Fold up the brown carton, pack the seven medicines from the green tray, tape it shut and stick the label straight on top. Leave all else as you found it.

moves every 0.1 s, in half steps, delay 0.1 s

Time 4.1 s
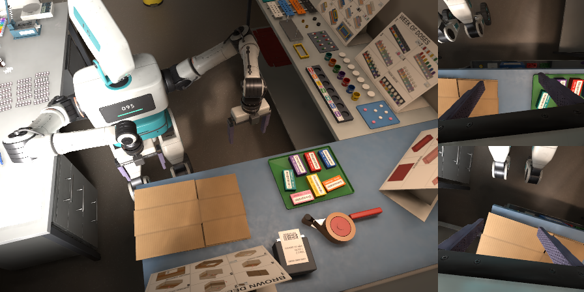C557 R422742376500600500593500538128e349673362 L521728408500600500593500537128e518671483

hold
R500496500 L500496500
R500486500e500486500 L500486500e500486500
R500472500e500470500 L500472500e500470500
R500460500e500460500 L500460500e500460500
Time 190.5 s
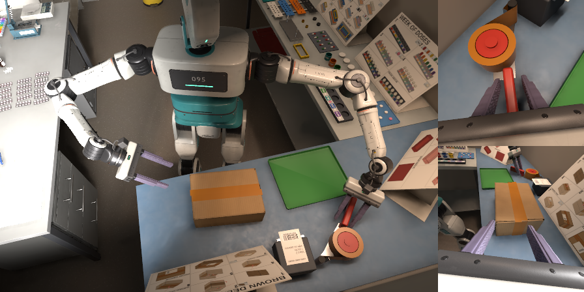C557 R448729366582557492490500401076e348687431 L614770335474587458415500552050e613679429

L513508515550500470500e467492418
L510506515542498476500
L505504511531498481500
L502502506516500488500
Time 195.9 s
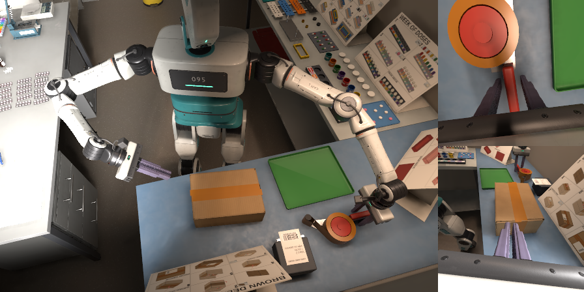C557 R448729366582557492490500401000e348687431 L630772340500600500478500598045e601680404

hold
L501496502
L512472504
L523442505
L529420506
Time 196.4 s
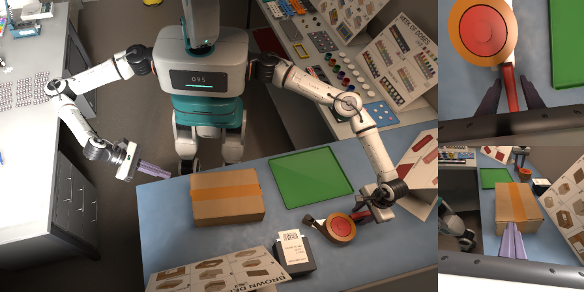C557 R448729365582557492490500401000e348687431 L631769340500600500478500598045e602679405

L529412506
L519416506
L508428501
L503458500
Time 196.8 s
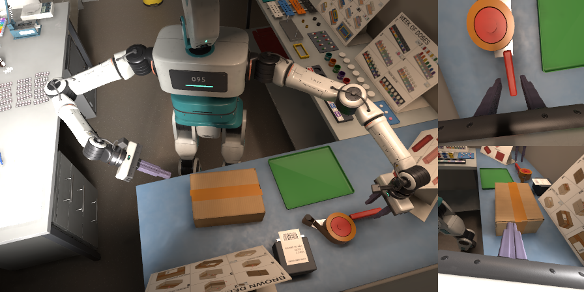C557 R448729366582557492490500401000e348687431 L637751341499600500478500598045e603673408

L500486500
hold
hold
B499500505
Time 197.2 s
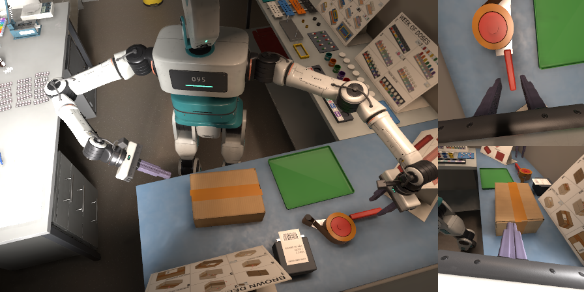C557 R448729366582557492490500401000e348687431 L637746341499600500478500598045e603671408

B497500519
B495500537
L503502505 B494500551
R503500500 B493500556
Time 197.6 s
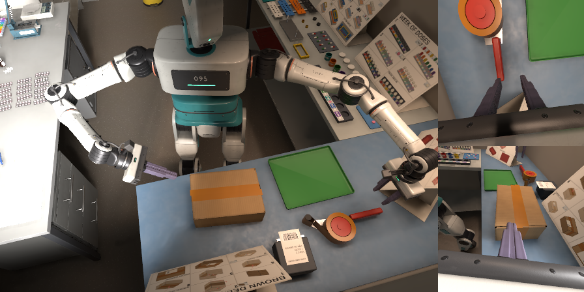C557 R456729365582557498497500400000e350687425 L646746355500600500471500596045e607671416

L501500502 B494499550
R500500500 B496499535
L498498497 B498500516
R497500500 L497498492
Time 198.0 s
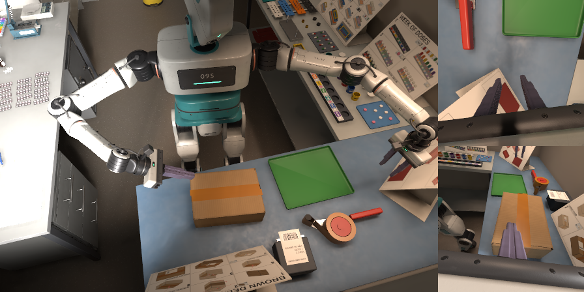C557 R471729365581557509511500401000e358687409 L660746381499600500458500591045e613671438

hold
hold
hold
hold
L494504475493496500500
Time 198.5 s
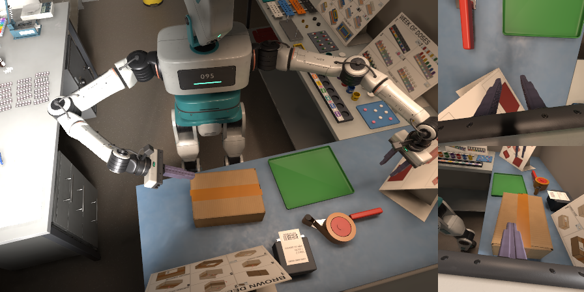C557 R470729365582557509510500401000e358687409 L660746380499600500458500591045e613671438

L487510448483490500500
L487512416472482498500
L489508390462476498500
L486502373453470499500
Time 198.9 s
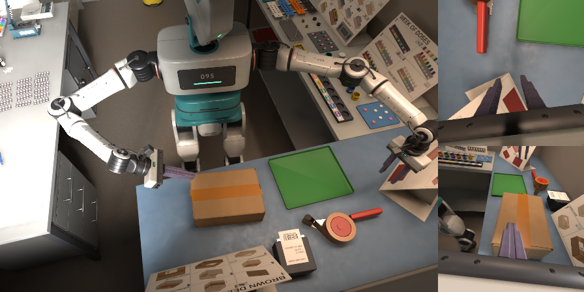C557 R470729365582557509510500401000e358687409 L658747369500599488452511587045e613673437

L482492363446466504500
L480478365445464509500
L478470371445464512500
L475462381446466516500
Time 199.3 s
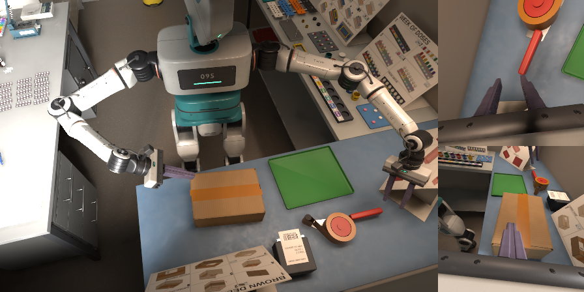C557 R470729365582557509510500401000e358687409 L654746341505589454432537564045e613676436

L473454392446466521500e502508499
L471450403447466525500e502504499
L468448413449468529500
L469448424450470533500
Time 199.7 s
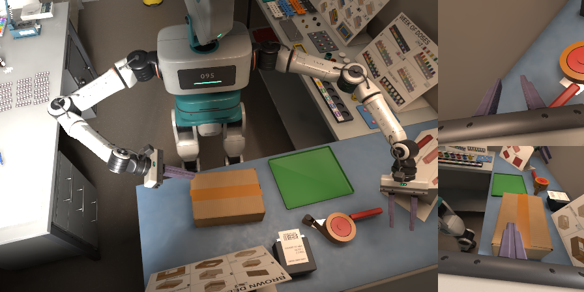C557 R470729365582557508510500401000e358687409 L648737317509566425414542527045e612677435

L465446434451472535500
L465450447453474538500
L462452456454478540500
L457462467457478543500
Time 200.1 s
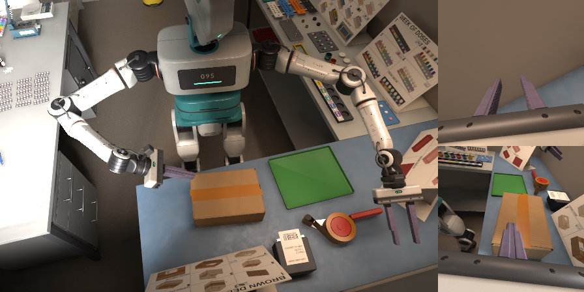C557 R470729365582557509510500401000e358687409 L640726303513539409402521495045e612680434

L450470474459480546500
L430482484461486549500
L411496492464490553500e495554503
L394508502468494555500e493550505
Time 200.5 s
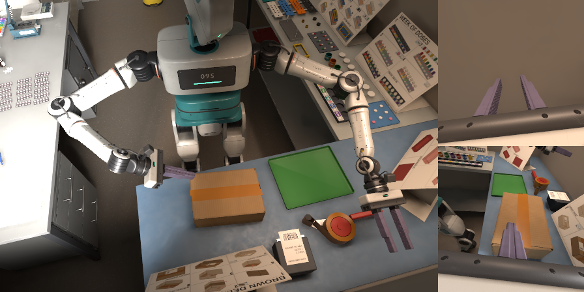C557 R470729365582557509510500401000e358687409 L628720297517515403404482480045e611686434

L380518511473498556500e492540499
L376522522478500555500
L378526532483500556500
L382526542486500556500
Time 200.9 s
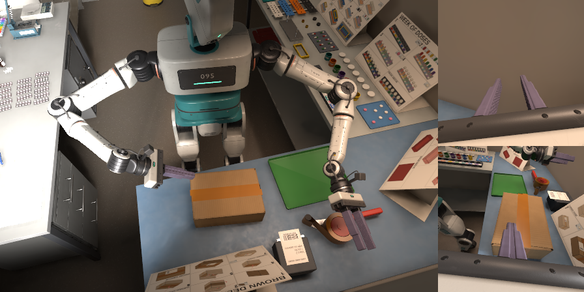C557 R470729365582557509510500401000e358687409 L603723300517503401421440485045e609695434

L385528549490498556500
L390530559493498556500
L394530565496498557500e490530503
L398534570498498560500e490530503
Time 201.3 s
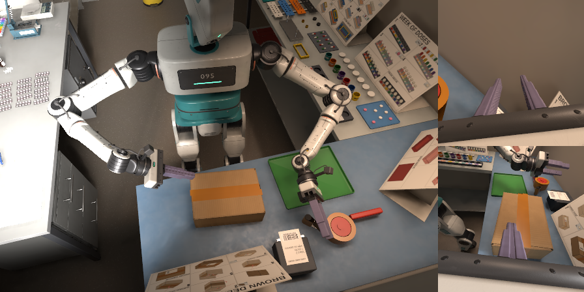C557 R470729365582557509510500401000e358687409 L578729311517503402454412489045e607703436

L406540571502498558500
L424558559505500548500
L446572538505500535500
L473576517503500518500
